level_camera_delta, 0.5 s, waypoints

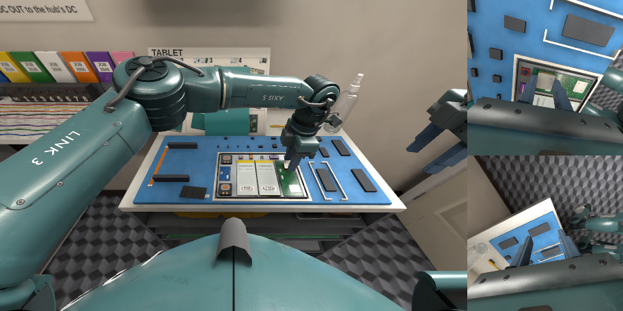R 401 237 226, 1 100 1, -21 1 -98, 51. L 169 349 311, 0 100 0, 0 0 -100, 31. Base. Head 0 46. Camera 388, 0 72 70, 100 0 0

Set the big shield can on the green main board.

R500500500 L499506501500500499492 B500500500
